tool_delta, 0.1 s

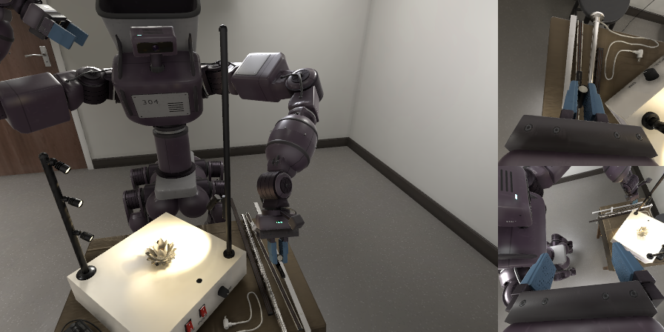R -471 61 860, 77 63 13, 18 -2 -98, 94. L 69 527 527, 4 85 -53, -98 -6 -16, 14. Camera 599, 0 46 89, 100 0 0

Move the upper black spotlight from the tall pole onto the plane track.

R499501501500500500500 L498500504500500500496
